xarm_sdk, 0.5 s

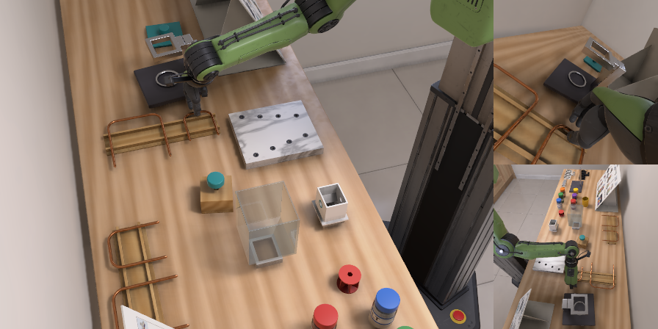R 408 -461 28, 4 13 -99, -33 -94 -13, 15, tips 15 32 124, 24 62 125, 6 62 125, -10 40 66. Base. Camera 928 505 1067, -38 -54 -76, -82 58 0
arm.set_servo_cartesian([407.6, -461.2, 27.8, -172.3, 0.0, -19.3])
arm.set_gripper_position(134)
arm.move_thumb(15.0, 31.7, 124.2)
arm.move_index(23.6, 62.0, 125.1)
arm.move_middle(6.1, 61.6, 125.1)
arm.move_ring(-10.1, 40.2, 66.3)
base.move(0.0, 0.0, 0.0)

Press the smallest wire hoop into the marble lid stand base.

arm.set_servo_cartesian([403.9, -472.9, 22.3, -172.8, 0.2, -19.3])
arm.set_gripper_position(130)
arm.move_thumb(15.1, 32.2, 124.4)
arm.move_index(23.7, 62.4, 125.3)
arm.move_middle(6.0, 61.7, 125.2)
arm.move_ring(-10.1, 39.5, 66.2)
